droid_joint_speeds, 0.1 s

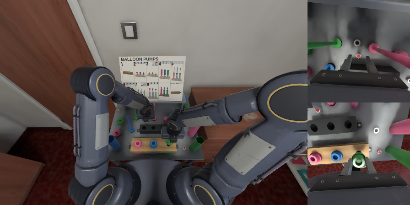R joints -30 22 0 136 -29 36 55, 275 -96 128, 0 1 -100, 0 -100 -1, 38. L joints -27 49 -7 108 -41 27 59, 450 47 53, 18 0 -98, 0 -100 0, 42. Torso joints 515. Base. Camera 49 -1 744, 63 0 -78, 0 -100 0

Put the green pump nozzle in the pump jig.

[-0.02, 0.21, -0.11, 0.05, -0.17, -0.26, 0.13, 0.74, -0.03, 0.17, -0.10, -0.01, -0.06, -0.17, 0.08, 0.62, 0.001, 0.000, 0.000, 0.00]
